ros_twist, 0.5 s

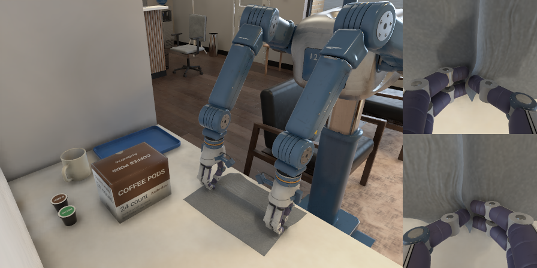R 672 -92 15, 4 -2 -100, 100 4 4, 0, tips 0 -8 142, 12 7 144, -12 9 144. L 661 157 16, 5 0 -100, -100 -5 -5, 0, tips 0 6 141, 12 -9 144, -12 -7 144. Camera 1153 421 595, -57 -66 -49, -75 66 -3

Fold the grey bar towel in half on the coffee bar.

right_twist: {linear: {x: -0.001, y: 0.000, z: 0.000}, angular: {x: 0.00, y: 0.00, z: 0.00}}
right_gripper: {position: 0.000}
right_thumb: {thumb_x: 0.000, thumb_y: 0.031, thumb_z: -0.015}
right_index: {index_x: 0.000, index_y: -0.025, index_z: -0.010}
right_middle: {middle_x: 0.000, middle_y: -0.025, middle_z: -0.009}
left_twist: {linear: {x: 0.000, y: 0.000, z: 0.000}, angular: {x: 0.00, y: 0.00, z: 0.00}}
left_gripper: {position: 0.000}
left_thumb: {thumb_x: 0.000, thumb_y: -0.016, thumb_z: -0.006}
left_index: {index_x: 0.000, index_y: 0.014, index_z: -0.006}
left_middle: {middle_x: 0.000, middle_y: 0.013, middle_z: -0.004}
